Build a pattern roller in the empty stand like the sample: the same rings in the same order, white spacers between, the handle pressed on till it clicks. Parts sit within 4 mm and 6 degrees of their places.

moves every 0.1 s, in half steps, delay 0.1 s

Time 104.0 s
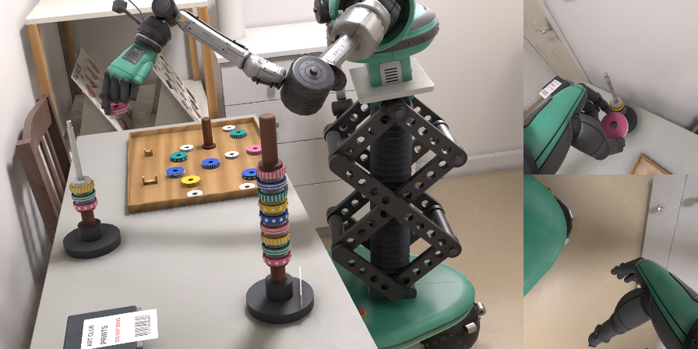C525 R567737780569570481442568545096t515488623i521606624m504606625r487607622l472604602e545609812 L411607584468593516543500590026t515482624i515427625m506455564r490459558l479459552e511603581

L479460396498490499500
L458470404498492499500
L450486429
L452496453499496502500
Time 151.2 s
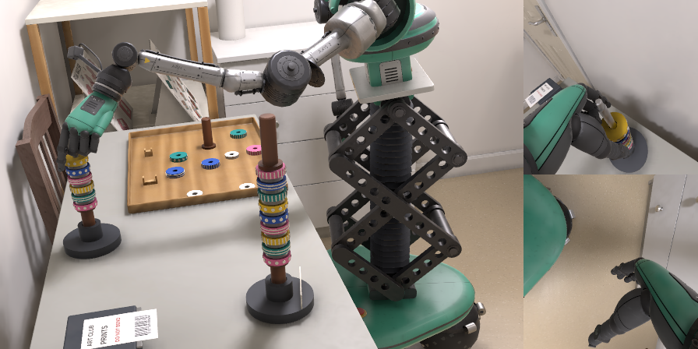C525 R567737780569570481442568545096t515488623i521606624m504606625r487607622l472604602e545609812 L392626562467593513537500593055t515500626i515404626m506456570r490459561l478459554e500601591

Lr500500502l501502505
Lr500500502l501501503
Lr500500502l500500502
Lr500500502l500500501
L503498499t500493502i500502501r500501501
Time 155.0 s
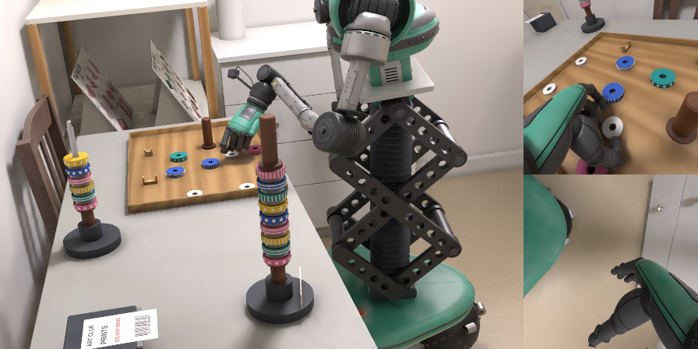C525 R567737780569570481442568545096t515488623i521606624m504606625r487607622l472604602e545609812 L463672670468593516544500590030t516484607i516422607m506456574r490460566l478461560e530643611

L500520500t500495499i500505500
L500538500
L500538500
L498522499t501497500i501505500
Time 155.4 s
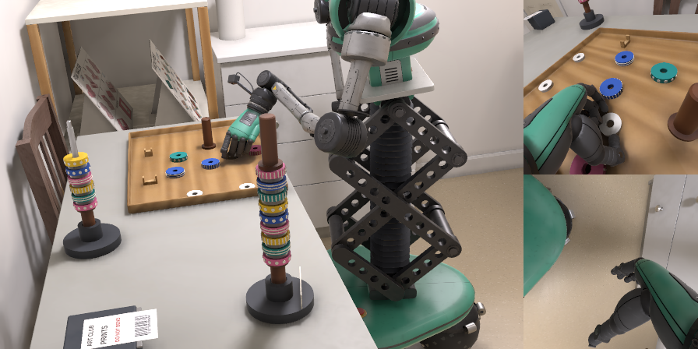C525 R567737780569570481442568545096t515488623i521606624m504606625r487607622l472604602e545609812 L463677670468594516544500590024t516480606i516426607m506456574r490460566l478461560e531643611

Li501505500
L499510497500500500500
Lt500498501i500504501
Lt499500501i500501500l501500499
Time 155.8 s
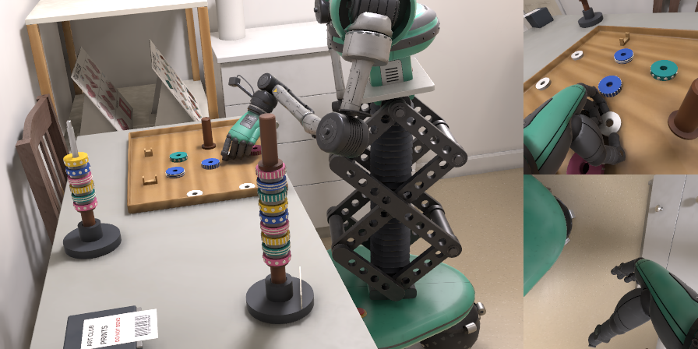C525 R567737780568570481442568545096t515488623i521606624m504606625r487607622l472604602e545609812 L463678670468593517545499589021t517479605i517431607m506456574r490460566l478461560e532643611

Lt499498500i500502499m500500497r500500497l501500497
Lt499497500i500503499
Lt499496500i500505499m500500497r500500497
L499504497m500500497r500500497l501500497
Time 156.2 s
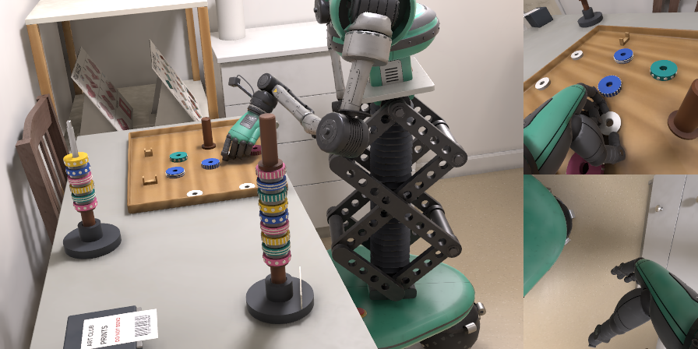C525 R567737780568570481442568545096t515488623i521606624m504606625r487607622l472604602e545609812 L463678670468593517545499589019t517478605i517431607m506456572r490460563l479461557e532643611

L497486495i501505499m500500497r500500497
L492462487
L480438466i501504499m500500497r500500497l500500498e481484475
L468430443t499499499i500503499m500500497l500499498e479476460
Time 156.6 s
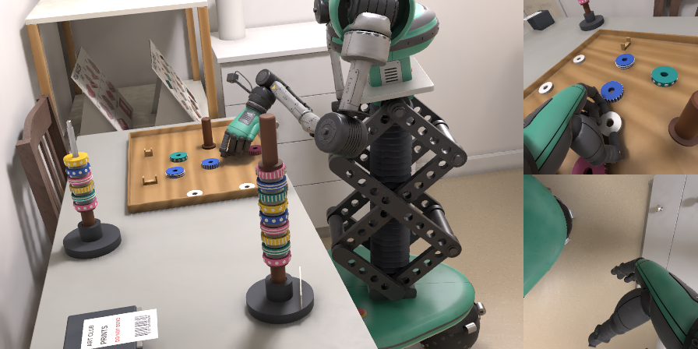C525 R567737780569570481442568545096t515488623i521606624m504606625r487607622l472604602e545609812 L462673668468593516545500589019t517477607i517431608m506456569r491460560l480461555e531643611

L458430423499498502500r499499499l500499499e482470452
L453436417m500499500r499498500l500499500e488470452
L452438415500498500500t500499499m500500501r499499501l500499501e490468453
L452440415500498500500e490466455
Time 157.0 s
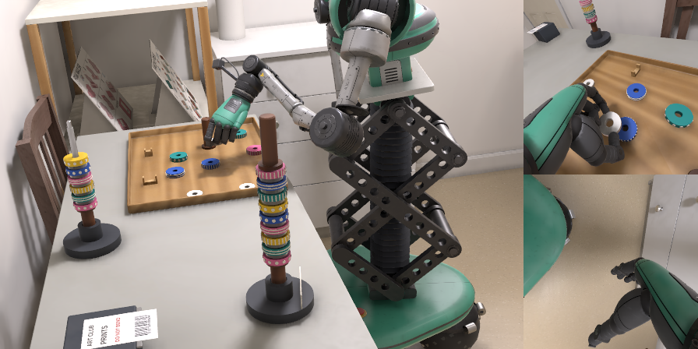C525 R567737780569570481442568545096t515488623i521606624m504606625r487607622l472604602e545609812 L453660653467593516544500590019t517477606i517431608m506456566r490459559l479460553e528637602

L452440415500496500500
L450440414
L451440412
L453440413499498502500
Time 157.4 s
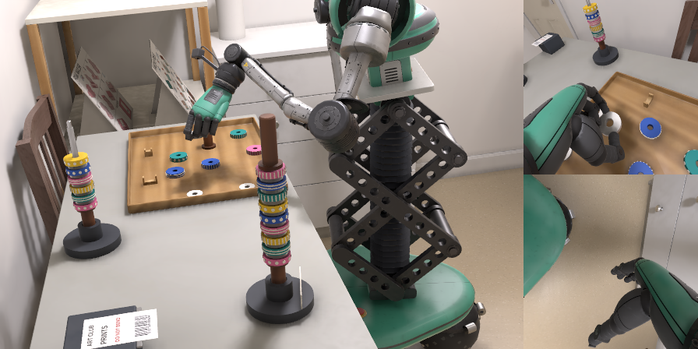C525 R567737780569570481442568545096t515488623i521606624m504606625r487607622l472604602e545609812 L443648636468593516542499591019t517477606i517431608m506456567r490459560l479459554e526631593

L452440415499496502500e487462468
L452440415
L452438415498496499500
L452440415
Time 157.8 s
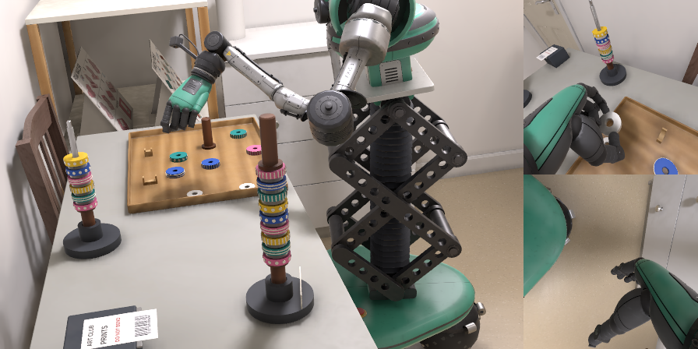C525 R567737780569570481442568545096t515488623i521606624m504606625r487607622l472604602e545609812 L433636618467593515541500591019t517477606i517431608m506456567r490459560l479459554e523624587

L452440415500498500500
L453440413
L452440415499498502500
L452440415499496502500e474460489
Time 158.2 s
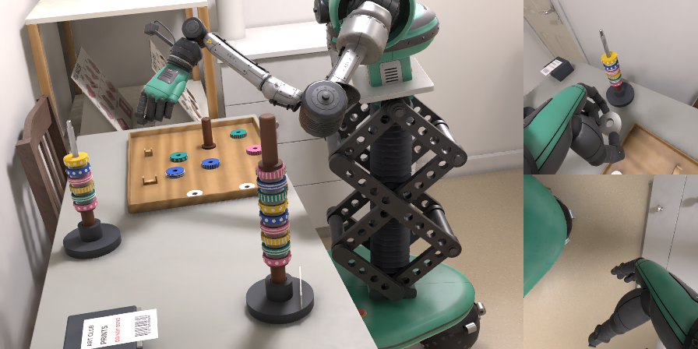C525 R567737780569570481442568545096t515488623i521606624m504606625r487607622l472604602e545609812 L423624601467593515540499592019t517477606i517431608m506456567r490459560l479459554e519617584

L452440415
L453440413t500498499
L451444412499498502500i501504499m500500499r500499499
L451450411499496502500t500497499i501505499m500499498r500499498l500500499
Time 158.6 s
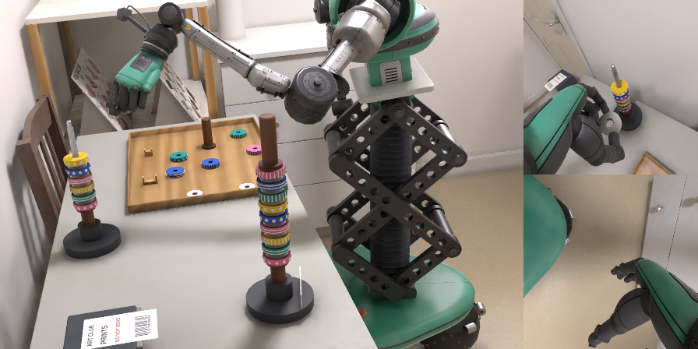C525 R567737780569570481442568545096t515488623i521606624m504606625r487607622l472604602e545609812 L413612583467593514538499592019t517477606i517431608m506456567r490459560l479459554e513609583

L449462410i501505498l500499498
L449474412m500499498r500499498
L457488425m500500498r500499498l500499498
L467498445m500500498
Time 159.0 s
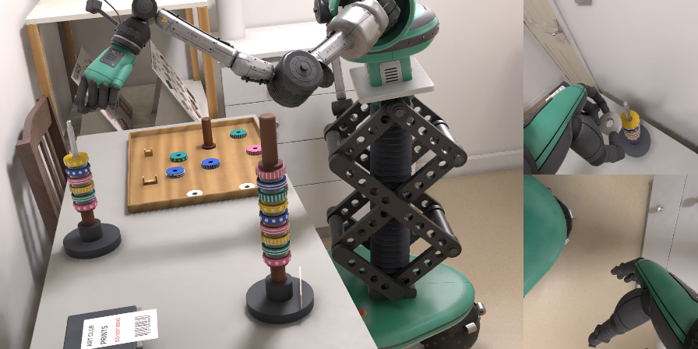C525 R567737780569570481442568545096t515488623i521606624m504606625r487607622l472604602e545609812 L403604565467593514537499593019t517477606i517431608m506455565r490458557l478458552e505600585

L482502471
hold
Lt499498499
L500500500t499499499i500503499m500500501r500500501l501501501
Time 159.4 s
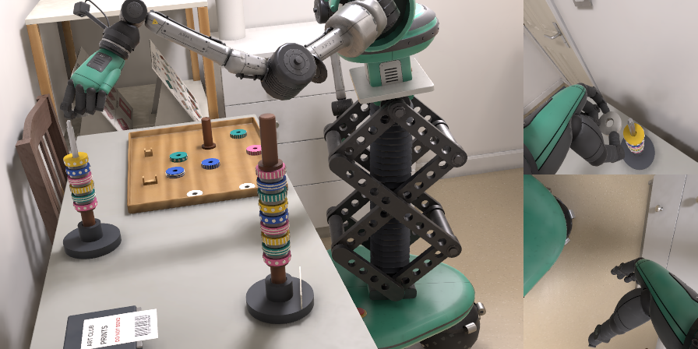C525 R567737780569570481442568545096t515488623i521606624m504606625r487607622l472604602e545609812 L400605560466593514537500593019t517477606i517431608m506455563r490457556l478458551e502596587

Lt499500499m500501503r500501502l501501502
Lr500501503
L490500505m500501503l501501502
L471500512
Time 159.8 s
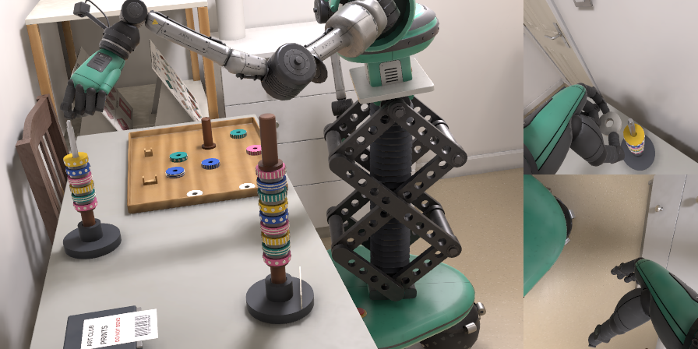C525 R567737780569570481442568545096t515488623i521606624m504606625r487607622l472604602e545609812 L399605560466593513537500593019t517478606i517431608m506456566r490458559l478459553e502597587

L459502516
L462506515
L475512511
L490518505
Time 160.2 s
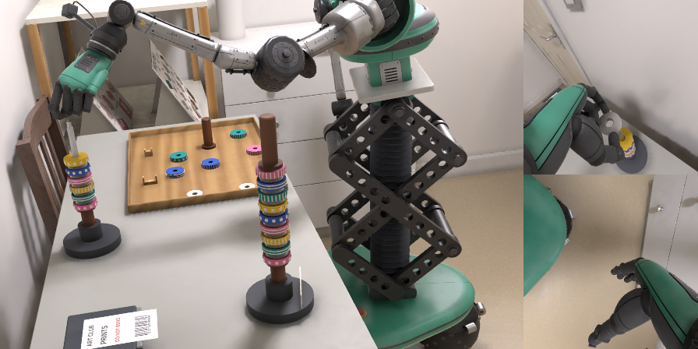C525 R567737780569570481442568545096t515488623i521606624m504606625r487607622l472604602e545609812 L392606563466593513537500593019t517478606i517431608m506456567r490458560l479460554e497593592

L498524499
L501530498500500500500
L500540500
L500550500
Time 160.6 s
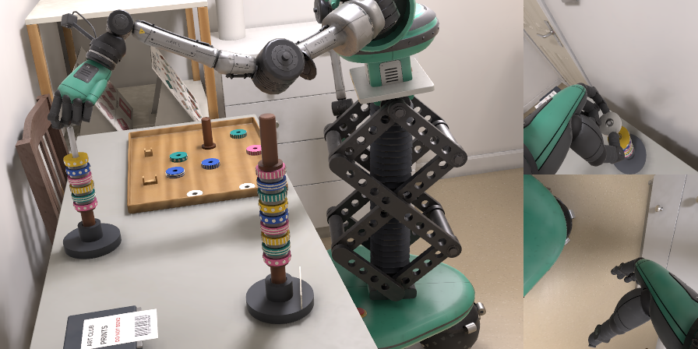C525 R567737780569570481442568545096t515488623i521606624m504606625r487607622l472604602e545609812 L392611563466593513537500593019t517478606i517431608m506456567r490458560l479460554e497595592

L500558500
L500562500
L500556500e512518495
L502544501e508514494
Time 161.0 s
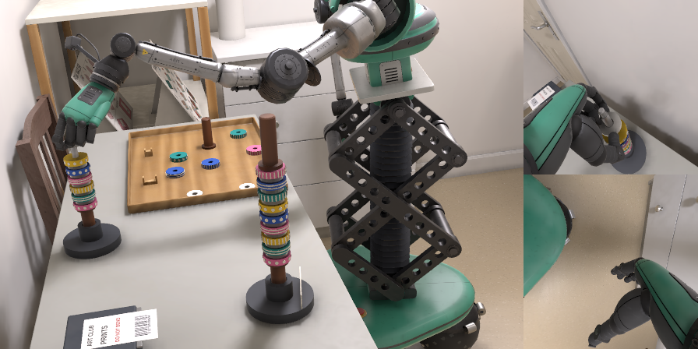C525 R567737780569570481442568545096t515488623i521606624m504606625r487607622l472604602e545609812 L392623563466593513537500593019t517478606i517431608m506456567r490458560l479460554e499600592

L503526499
hold
L500500500
hold
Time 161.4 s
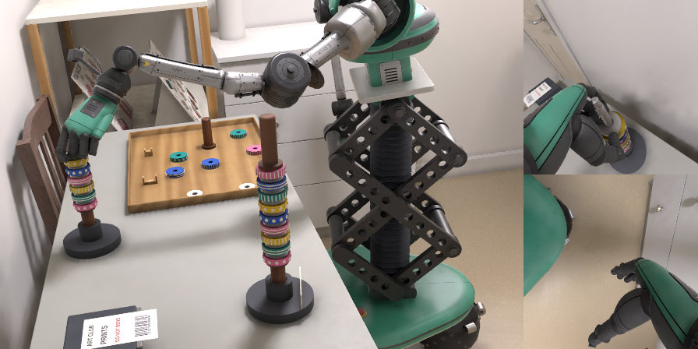C525 R567737780569570481442568545096t515488623i521606624m504606625r487607622l472604602e545609812 L392628563466593513537500593019t517478606i517431608m506456567r490458560l479460554e500602592

hold
Lt500499501i500501502m500500501r500500501l500500501
Lt501503508i498494511m500500502
Lt501514516i497479517m500500504r500500502l500500502
Lt499524517i497469515m500500505r500500502
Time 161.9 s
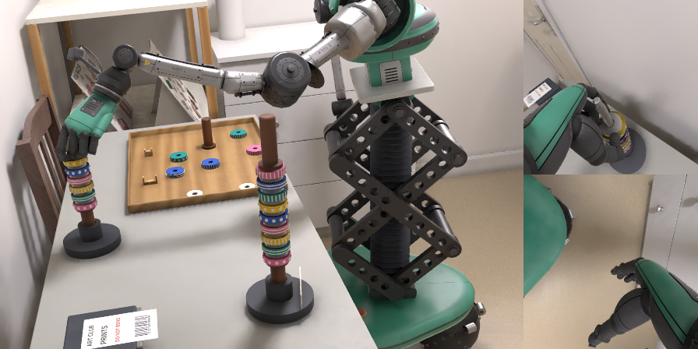C525 R567737780568570481442568545096t515488623i521606624m504606625r487607622l472604602e545609812 L392626563466593513537500593021t517479611i516430613m506457568r490459560l478460555e500602592

Lt498528510i498470508m500500505l500500503
Lt499520502i501485500r500500502l500500502
Lt499510498i502493498r500500502
Lt499505499r500500502l500500501
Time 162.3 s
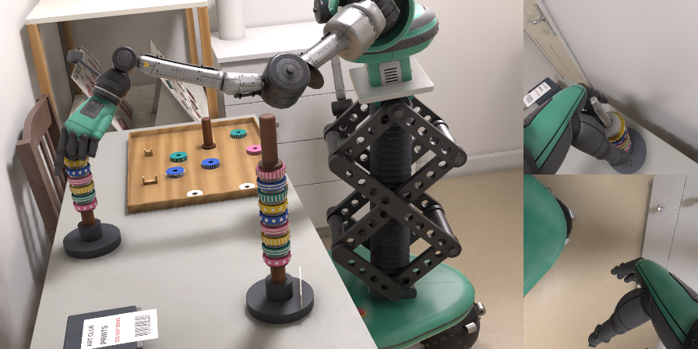C525 R567737780569570481442568545096t515488623i521606624m504606625r487607622l472604602e545609812 L391628563466593513537500593066t516508624i514397625m506457574r490459563l478460557e500602592

Lt499503499r500500502
hold
Lt500498500i500501500r500501502l501501502
L515498494t500489502i499506501
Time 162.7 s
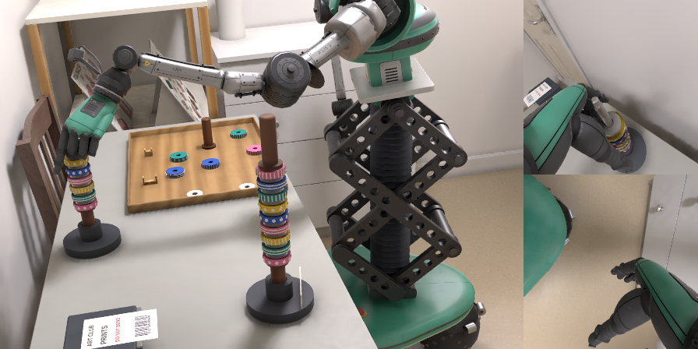C525 R567737780569570481442568545096t515488623i521606624m504606625r487607622l472604602e545609812 L392628563466593513537500593070t515512623i516397625m506457574r490459565l478460558e500602592

L538494485t500484501i499511500l501501501
L565492481500502500500t500485501i500508500
L582492489500504500500t500489500
L580494518500510500500i500507499
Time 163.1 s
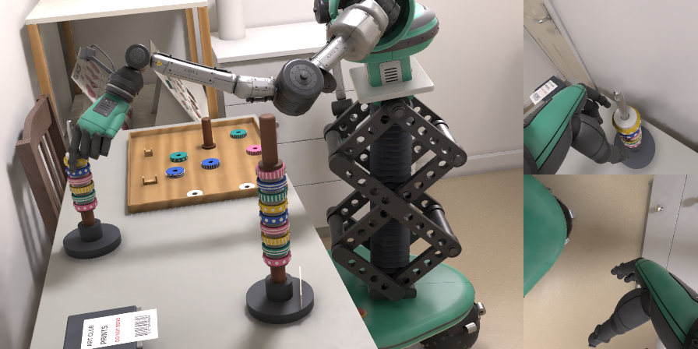C525 R567737780569570481442568545096t515488623i521606624m504606625r487607622l472604602e545609812 L401627560466593513537500593048t515496624i515409626m506457574r490460566l479461560e506605587

L569500554501518498500t500498500i500504500
L556506586501524498500t500494500m500500499r500500499l500500499e561512469
L546510603501528498500t500498500i500501500m500500501r500501500l500499500
L542510608501528498500t500497500i500503500r500501500l500499500
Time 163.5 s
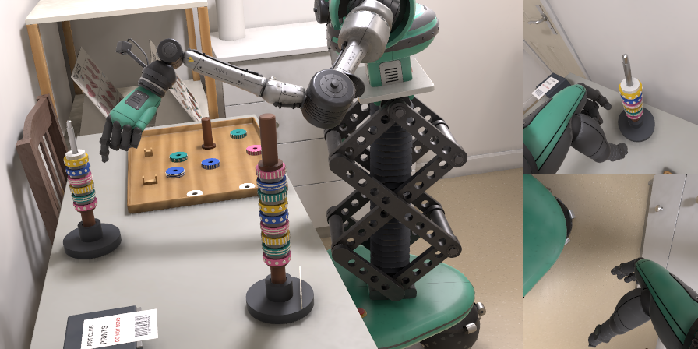C525 R567737780569570481442568545096t515488623i521606624m504606625r487607622l472604602e545609812 L414627572468593517548500588040t515490624i515413626m506457574r490460566l479461559e521610578

L540512610501528498500t500499500m500500501r500500501l500500501
L540510610501528498500t500501500i500499500r500499500
L540512610503528499500t500496500i500503500m500500499r500499499l500500499
L540510610503528499500t500499500i500502500r500500499l500500499e518508497
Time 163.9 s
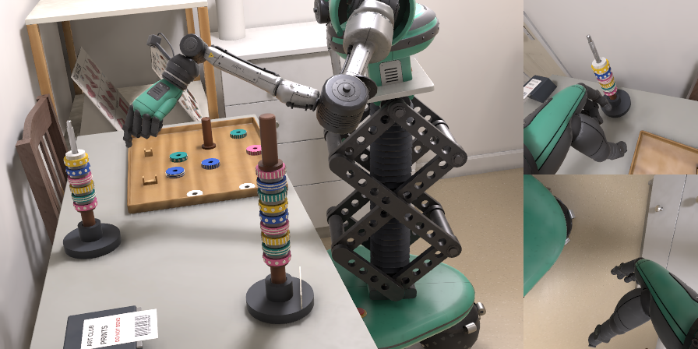C525 R567737780569570481442568545096t515488623i521606624m504606625r487607622l472604602e545609812 L423629594472593522564500577038t515489624i515415626m506457575r490460566l479461560e528612576

L540512610500528500500t500498500
L540510610500528500500t500493499i500507499m500500497r500500498l500500498
L542512610503528499500t500501500i500501500m500500501r500500501l500500501
L541510608503528499500m500500501
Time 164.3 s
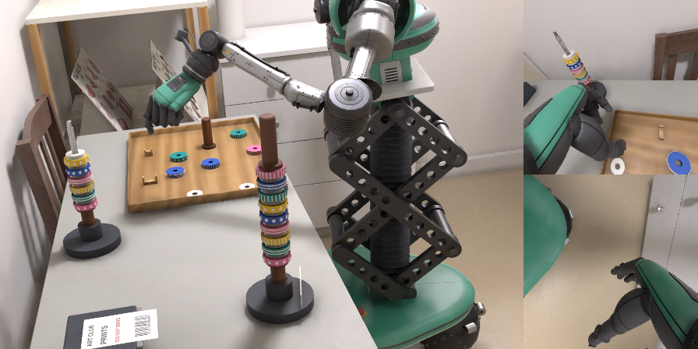C525 R567737780569570481442568545096t515488623i521606624m504606625r487607622l472604602e545609812 L431631616477593527577500563031t515484624i515421625m506457572r490460565l478461558e531615576

L541510608500528500500
L541510608500528500500
L540512610501528498500
L539510607501528498500
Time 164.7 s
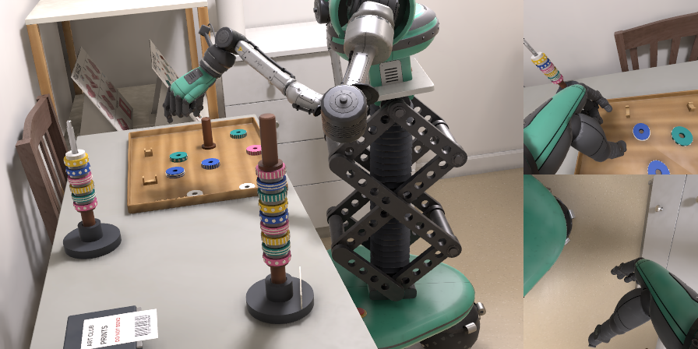C525 R567737780569570481442568545096t515488623i521606624m504606625r487607622l472604602e545609812 L440633638483593532588500547035t515488624i515419626m506457574r490460566l478461560e530619580

L541510608500528500500e476522530
L541510608502528501500e475522532
L541512608500528500500e472524539
L541510608500528500500
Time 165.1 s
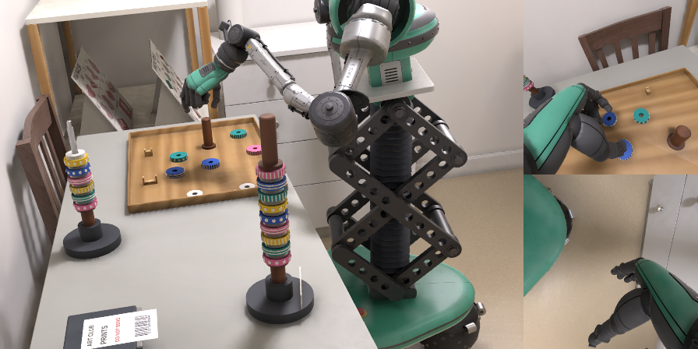C525 R567737780569570481442568545096t515488623i521606624m504606625r487607622l472604602e545609812 L449636660490593534596500529035t515488624i515419626m506457574r490460566l478461560e525624586

L541510608501526498500
L541512608503526499500
L539510607502528501500
L539516607500528500500
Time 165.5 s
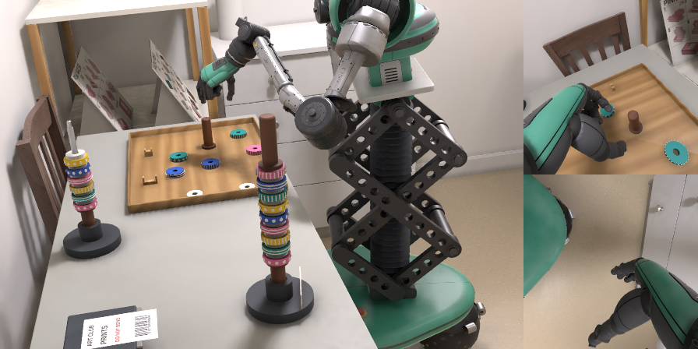C525 R567737780569570481442568545096t515488623i521606624m504606625r487607622l472604602e545609812 L457638682496593536599500511035t515488624i515419626m506457574r490460566l478461560e519630597

L539522605500526500500
L535544593500522500500e489518547
L528566574500518500500e505518529
L519588550502514501500e522518511
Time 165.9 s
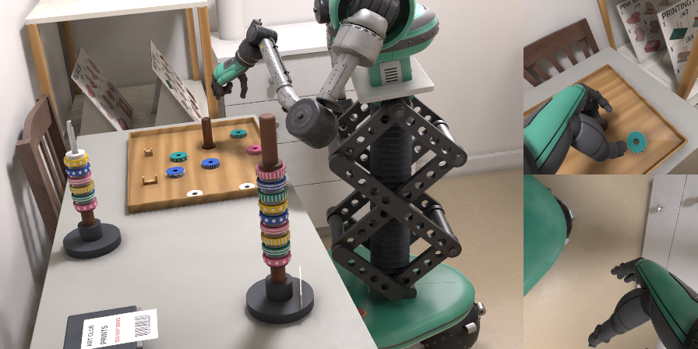C525 R567737780569570481442568545096t515488623i521606624m504606625r487607622l472604602e545609812 L465644703502594535600500494035t515488624i515419626m506457574r490460566l478461560e515634609

L510602526e535520497
L504598508e535516490
L501580498501500498500
L499548496
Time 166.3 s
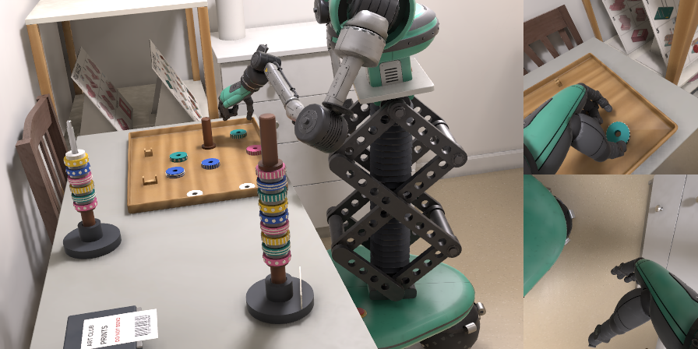C525 R567737780569570481442568545096t515488623i521606624m504606625r487607622l472604602e545609812 L467663708504593536599500489035t515488624i515419626m506457574r490460566l478461560e520638610

L501522498500500500500
hold
hold
L498500499t500499500
L499516497t500495500i500505500
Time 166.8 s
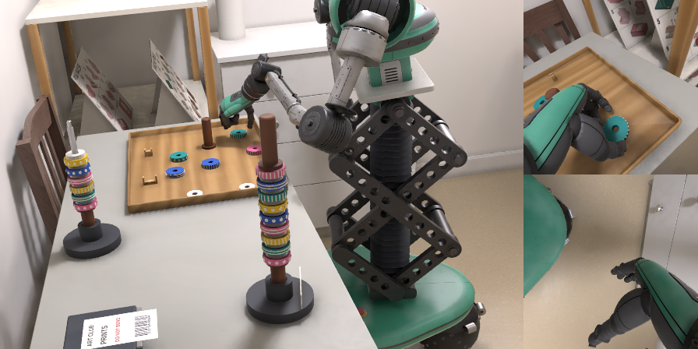C525 R567737780569570481442568545096t515488623i521606624m504606625r487607622l472604602e545609812 L467668708505593536599500489035t515488624i515419626m506457574r490460566l478461560e522638609

L499530496
L500532494t500495500
L499518497501500503500t500496500i500506500
L500508500t500496500i500506500
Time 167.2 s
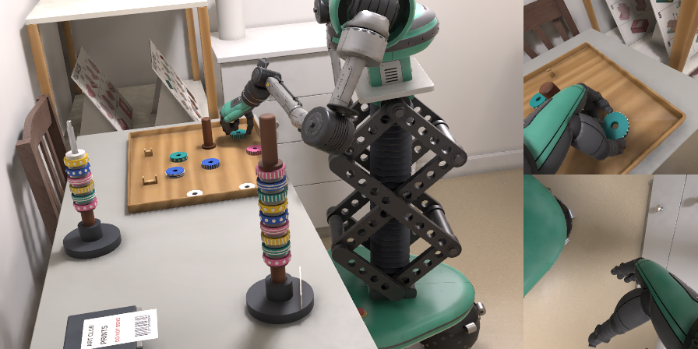C525 R567737780569570481442568545096t515488623i521606624m504606625r487607622l472604602e545609812 L467672707505593536599499489029t515484625i515423626m506457574r490460566l478461560e524639609

Li500506500
Lt500499499i500503499
L500504500t500494499i501507498m500500498r500500498l501500498
L501482498t500493499i501508498m500500497r500500497
